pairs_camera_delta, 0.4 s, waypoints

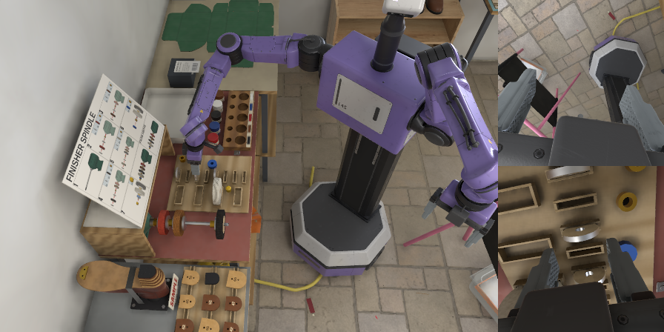R -196 -3 1553, -5 57 82, 6 -82 57, 55. L 451 135 929, 4 57 82, -73 -55 42, 94. Camera 1347, -4 -57 -82

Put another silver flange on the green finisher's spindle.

R: position x=+2 y=+32 z=+44 rotation rx=+0.1 ry=-0.1 rz=-0.1 | L: position x=+0 y=+0 z=+0 rotation rx=+0.0 ry=+0.0 rz=+0.0
